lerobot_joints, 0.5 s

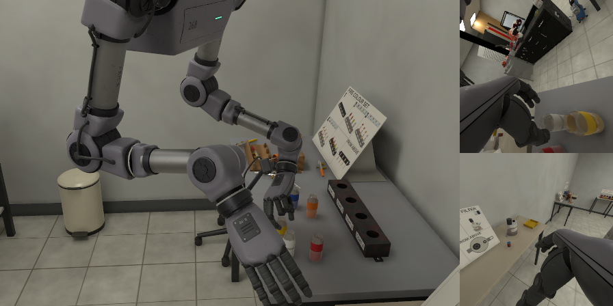R joints -23 2 123 -14 -58 63, 389 -301 317, 36 30 -88, 65 -76 0, 96, tips 15 -12 123, 26 105 124, 5 106 125, -16 106 122, -40 102 103. L joints -23 3 98 50 -72 -133, 244 161 107, 42 -16 -89, 36 93 0, 52, tips 15 -13 124, 24 -80 125, 5 -80 125, -11 -40 67, -27 -38 60. Torso joints 785. Base. Camera 549 -909 826, -37 83 -42, 91 41 1
{"right_j1.pos": -22.9, "right_j2.pos": 1.5, "right_j3.pos": 123.4, "right_j4.pos": -14.1, "right_j5.pos": -57.7, "right_j6.pos": 63.3, "right_grip.pos": 100, "right_thumb_x.pos": 15.0, "right_thumb_y.pos": -12.1, "right_thumb_z.pos": 123.1, "right_index_x.pos": 25.9, "right_index_y.pos": 105.5, "right_index_z.pos": 124.4, "right_middle_x.pos": 5.0, "right_middle_y.pos": 106.4, "right_middle_z.pos": 125.3, "right_ring_x.pos": -16.1, "right_ring_y.pos": 106.2, "right_ring_z.pos": 121.7, "right_little_x.pos": -39.7, "right_little_y.pos": 102.0, "right_little_z.pos": 103.2, "left_j1.pos": -23.3, "left_j2.pos": 3.3, "left_j3.pos": 98.5, "left_j4.pos": 49.6, "left_j5.pos": -72.1, "left_j6.pos": -133.5, "left_grip.pos": 54, "left_thumb_x.pos": 15.1, "left_thumb_y.pos": -13.0, "left_thumb_z.pos": 124.3, "left_index_x.pos": 23.5, "left_index_y.pos": -80.4, "left_index_z.pos": 124.9, "left_middle_x.pos": 5.0, "left_middle_y.pos": -80.1, "left_middle_z.pos": 125.3, "left_ring_x.pos": -11.3, "left_ring_y.pos": -39.9, "left_ring_z.pos": 66.6, "left_little_x.pos": -27.0, "left_little_y.pos": -37.6, "left_little_z.pos": 60.1, "t1.pos": 785.1, "forward.pos": 0.0, "left.pos": 0.0, "turn_left.pos": 0.0}

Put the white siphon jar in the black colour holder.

{"right_j1.pos": -22.9, "right_j2.pos": 1.5, "right_j3.pos": 123.4, "right_j4.pos": -14.1, "right_j5.pos": -57.7, "right_j6.pos": 63.3, "right_grip.pos": 100, "right_thumb_x.pos": 15.0, "right_thumb_y.pos": -12.0, "right_thumb_z.pos": 123.1, "right_index_x.pos": 25.9, "right_index_y.pos": 105.4, "right_index_z.pos": 124.4, "right_middle_x.pos": 5.0, "right_middle_y.pos": 106.3, "right_middle_z.pos": 125.3, "right_ring_x.pos": -16.1, "right_ring_y.pos": 106.2, "right_ring_z.pos": 121.8, "right_little_x.pos": -39.7, "right_little_y.pos": 102.0, "right_little_z.pos": 103.2, "left_j1.pos": -18.9, "left_j2.pos": 2.6, "left_j3.pos": 89.8, "left_j4.pos": 50.1, "left_j5.pos": -69.5, "left_j6.pos": -137.1, "left_grip.pos": 54, "left_thumb_x.pos": 15.2, "left_thumb_y.pos": -12.8, "left_thumb_z.pos": 124.3, "left_index_x.pos": 23.7, "left_index_y.pos": -80.5, "left_index_z.pos": 124.9, "left_middle_x.pos": 5.0, "left_middle_y.pos": -80.3, "left_middle_z.pos": 125.3, "left_ring_x.pos": -11.3, "left_ring_y.pos": -40.2, "left_ring_z.pos": 67.0, "left_little_x.pos": -27.0, "left_little_y.pos": -38.4, "left_little_z.pos": 59.6, "t1.pos": 785.1, "forward.pos": 0.0, "left.pos": 0.1, "turn_left.pos": 0.0}
